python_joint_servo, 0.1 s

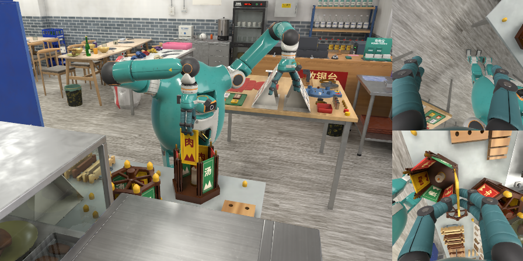R joints 111 66 -77 98 107 -96 98, 475 -200 306, 4 -3 -100, 74 -67 5, 0, tips 0 -7 145, 12 7 146, -12 7 146. L joints 6 136 21 109 -43 86 -60, 340 328 370, 0 0 -100, 0 -100 0, 126, tips 0 75 145, 12 -74 147, -12 -74 147. Torso joints 472. Base. Camera 1453 -594 756, -85 36 -39, 39 92 0
right.servo_j([1.934, 1.160, -1.337, 1.704, 1.866, -1.674, 1.714])
right.gripper.move(0.000)
right.move_thumb(0.000, -0.007, 0.145)
right.move_index(0.012, 0.007, 0.146)
right.move_middle(-0.012, 0.007, 0.146)
left.servo_j([0.112, 2.374, 0.365, 1.900, -0.749, 1.503, -1.050])
left.gripper.move(0.126)
left.move_thumb(0.000, 0.075, 0.145)
left.move_index(0.012, -0.074, 0.147)
left.move_middle(-0.012, -0.074, 0.147)
torso.move(0.472)
base.move(0.000, 0.000, 0.000)

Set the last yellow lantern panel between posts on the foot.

right.servo_j([1.901, 1.160, -1.347, 1.737, 1.834, -1.641, 1.733])
right.move_thumb(0.000, 0.024, 0.124)
right.move_index(0.012, -0.019, 0.131)
right.move_middle(-0.012, -0.019, 0.131)
